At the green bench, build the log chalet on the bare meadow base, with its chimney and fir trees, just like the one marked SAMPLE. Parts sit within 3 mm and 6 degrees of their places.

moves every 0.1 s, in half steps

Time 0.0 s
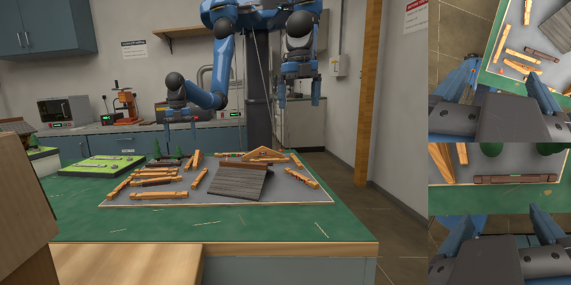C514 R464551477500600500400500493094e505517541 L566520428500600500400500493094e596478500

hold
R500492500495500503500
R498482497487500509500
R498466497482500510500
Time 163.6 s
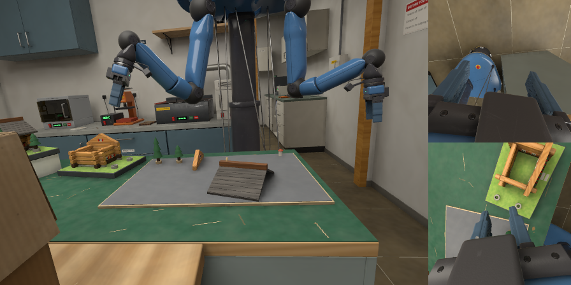C514 R414511453472593475472516594032e476505509 L657544475506600494464496407094e603508536

R572538479512464497500
R571538481511464495500
R571538486510464496500
R571538489511466498500
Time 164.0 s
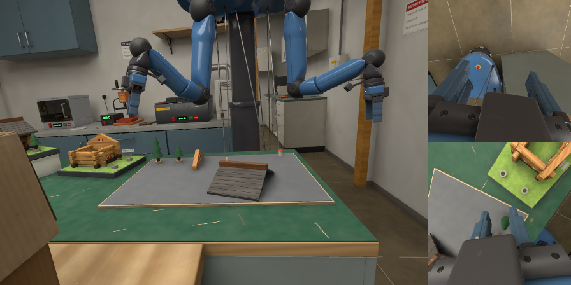C514 R430519449480595477447509584032e484507513 L657544475506600494464496407094e603508536

R573538492511466498500
R574538494510464496500
R573538497510464496500
R573538499511464498500
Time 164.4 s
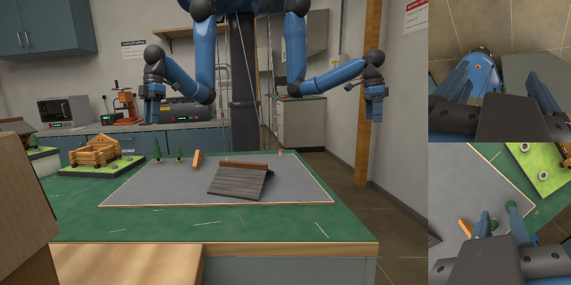C514 R444527447487597480428504570032e491508518 L657544475506600494464496407094e603508536

R573538504511464498500
R573536506510464496500
R574536508510464496500
R573538511510464496500
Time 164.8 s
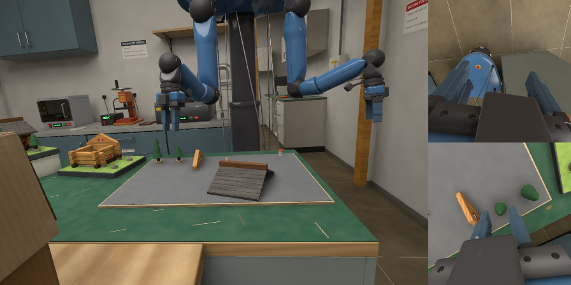C514 R462537449494599486410500544032e495508525 L657544475506600494464496407094e603508536

R572538514510466496500
R574538517511466498500
R570538518511466498500
R556532517511472495500
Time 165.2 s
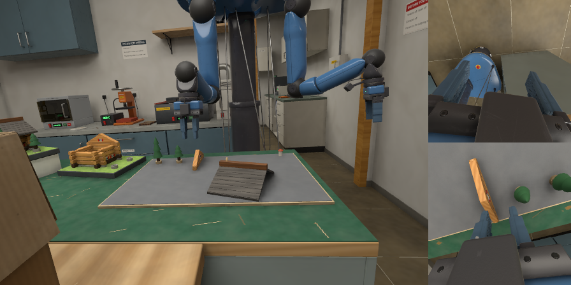C514 R478545452498600493402499520032e496508531 L657544475506600494464496407094e603508536

R542524514513480494500
R528518511511488498500
R515512505506492499500
hold
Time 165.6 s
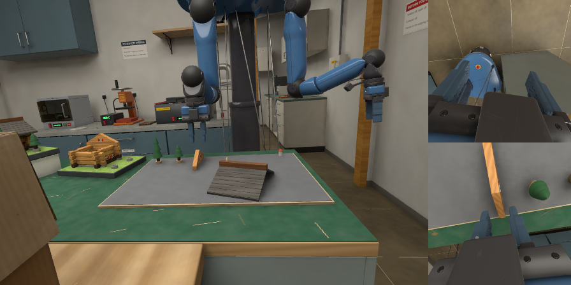C514 R483549454500600500401500511032e496508531 L657544475506600494464496407094e603508536

R501500502
hold
hold
R499506487
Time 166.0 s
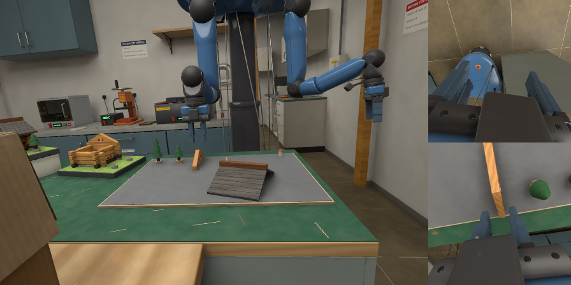C514 R483549454500600500401500511032e496508531 L657544475506600494464496407094e603508536

R497516473
R495524465
R494532464500502500500
R496532474
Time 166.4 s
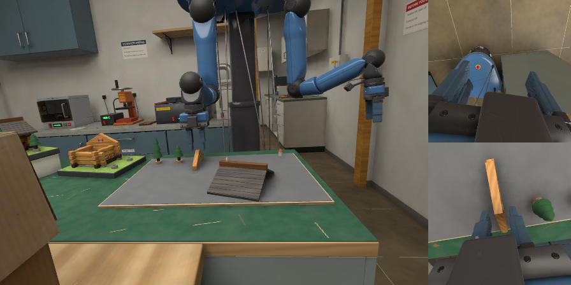C514 R482555447500600500401500512032e495508525 L657544475506600494464496407094e603508536

R500530488500500500486
R501522497
R501512502
hold
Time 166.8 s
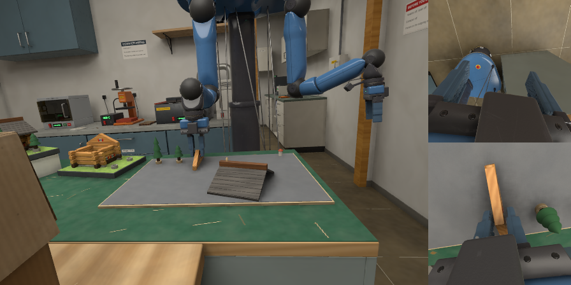C514 R482559446500600500401500511018e495508524 L657544475506600494464496407094e603508536

R500500500
R499500498500500500482
hold
hold
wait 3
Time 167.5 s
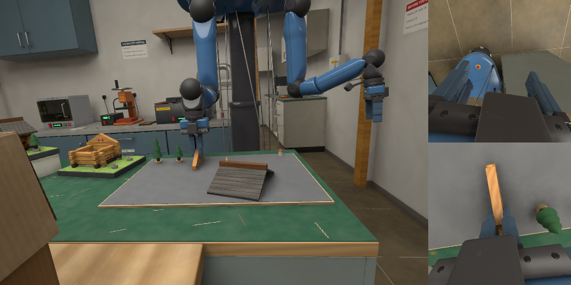C514 R482559446500600500401500511013e495508524 L657544475506600494464496407094e603508536

R500486500498500501500
R500468500494500501500
R496444498485498502500
R491424496479496504500
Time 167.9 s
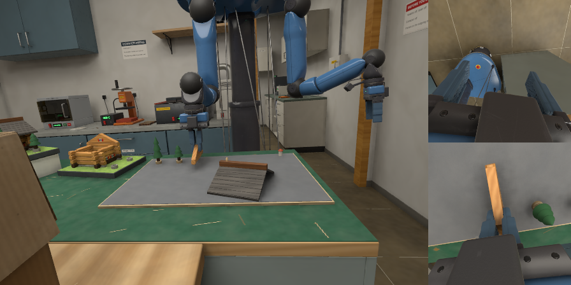C514 R482552445499600494401500511013e495508527 L657544475506600494464496407094e603508536

R479408497482494504500
R467402497485488507500
R446410496489480509500
R427428496491472513500
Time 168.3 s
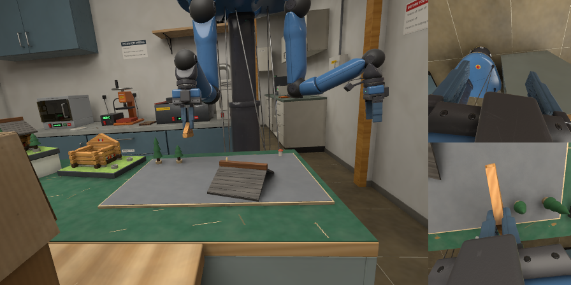C514 R474532445495598481400496501013e495508526 L657544475506600494464496407094e603508536

R415454499495468515500
R408476501499468517500
R407494502505466516500
R408506504508466514500
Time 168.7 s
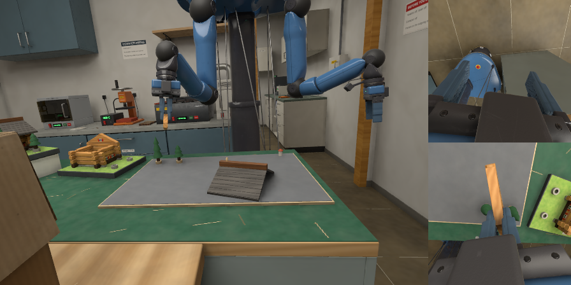C514 R455525445490597478404485476013e492508519 L657544475506600494464496407094e603508536

R408510504512466511500
R406510505514466510500
R406510505513466509500
R406510505511464507500
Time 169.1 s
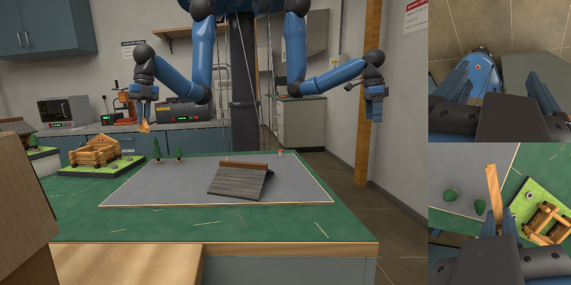C514 R435527446489598484415482451013e485507512 L657544475506600494464496407094e603508536

R408510504512464504500
R409508505513464501500
R409508505513464499500
R411510504513464499500
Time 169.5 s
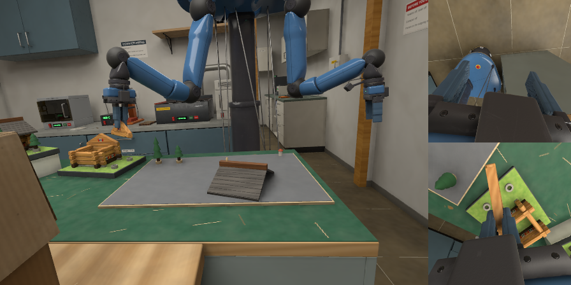C514 R414529447492599490432487428013e472503503 L657544475506600494464496407094e603508536

R411510504512464497500
R411510504511464495500
R411512504508464495500
R412518503507466496500
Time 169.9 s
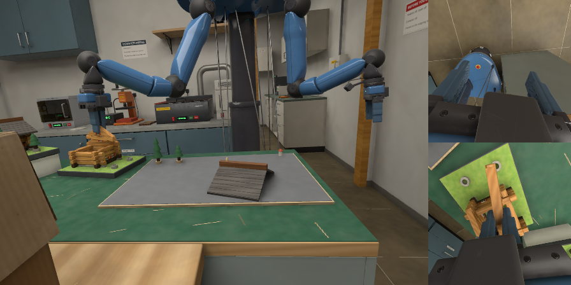C514 R395532448497600497454496411013e457495496 L657544475506600494464496407094e603508536

R424524503505470497500
R440526502503476498500
R465524501502484499500
R486520500
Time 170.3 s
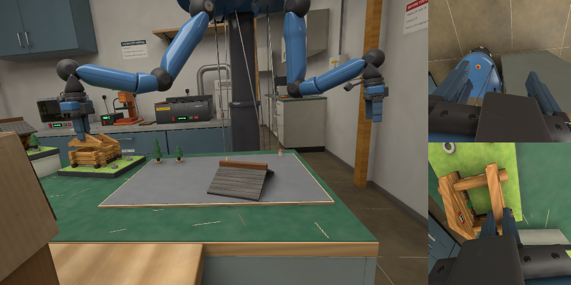C514 R381537449500600500471500404013e447488493 L657544475506600494464496407094e603508536

R497512499
R500502500
hold
hold
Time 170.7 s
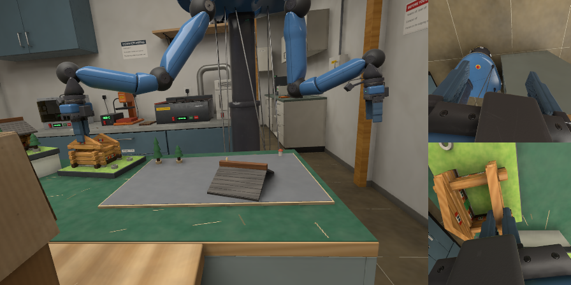C514 R381539449500600500472500404013e447488493 L657544475506600494464496407094e603508536

R500504500500498500500
R502506499
R503508501
R503510501
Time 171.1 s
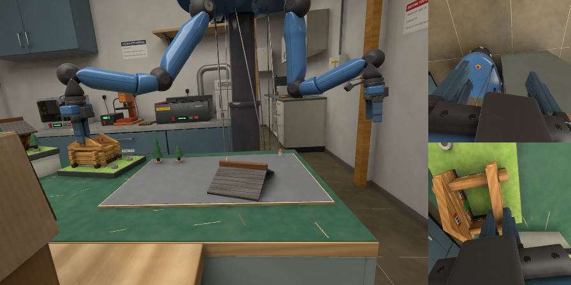C514 R381540449500600500473500404013e447488493 L657544475506600494464496407094e603508536

R500510500
R500510500
hold
hold
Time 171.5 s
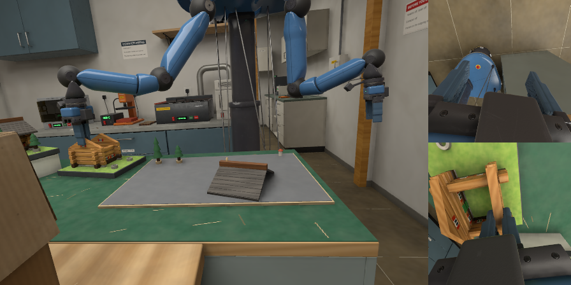C514 R381542449500600500473500404013e447488493 L657544475506600494464496407094e603508536

R500500500
hold
hold
hold
R500500500500500500513
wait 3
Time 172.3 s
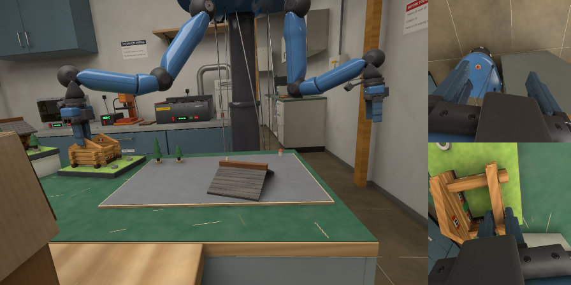C514 R381542448500600500473500404026e447488493 L657544475506600494464496407094e603508536

hold
hold
R500494500
R501484502
R504470500500502500500
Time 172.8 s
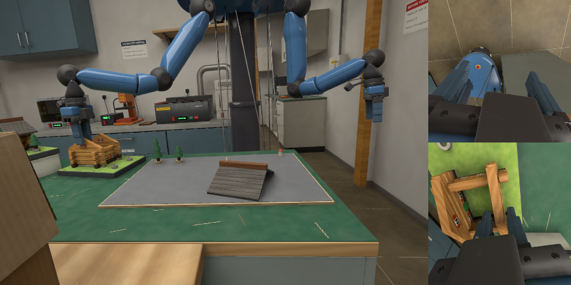C514 R381541448500600500473500404026e447488493 L657544475506600494464496407094e603508536

R514452496500510500500
R527448490500518500500
R543466485500528500500
R552488481500534500506
